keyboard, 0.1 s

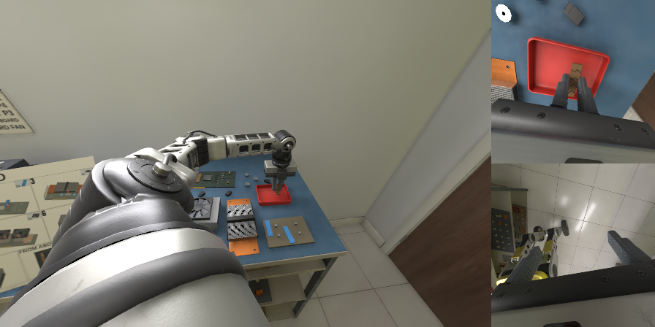R 394 220 -258, 0 100 0, 54 0 -84, 110. L 126 462 482, 0 100 0, 100 0 7, 15. Base. Head 57 36. Camera 1362, 0 58 81, 100 0 0

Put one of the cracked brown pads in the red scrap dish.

L> d1 x15
